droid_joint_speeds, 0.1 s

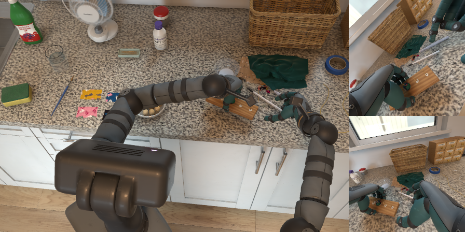R joints 83 11 -70 48 -76 51 -160, 597 84 113, -25 66 -71, 93 36 0, 44, tips 15 6 124, 15 87 126, 6 43 74, -10 41 66, -21 39 60. L joints 66 40 -53 96 38 -95 60, 548 211 52, 0 0 -100, -93 -37 0, 45, tips 15 -17 124, 21 -77 125, 4 -77 125, -13 -77 122, -27 -74 109. Torso joints 708. Camera 31 -244 1015, 30 46 -84, 79 -61 -6

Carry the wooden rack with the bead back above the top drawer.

[0.00, 0.00, 0.00, 0.00, 0.00, 0.00, 0.00, 0.54, 0.000, 0.000, 0.000, 0.000, 0.000, 0.000, 0.000, 0.000, 0.000, 0.000, 0.000, 0.000, 0.000, 0.000, 0.000, -0.04, 0.12, 0.05, 0.05, 0.04, 0.01, -0.02, 0.68, 0.000, 0.000, 0.000, 0.000, 0.000, 0.000, 0.000, 0.000, 0.000, 0.000, 0.000, 0.000, 0.000, 0.000, 0.000, 0.000]
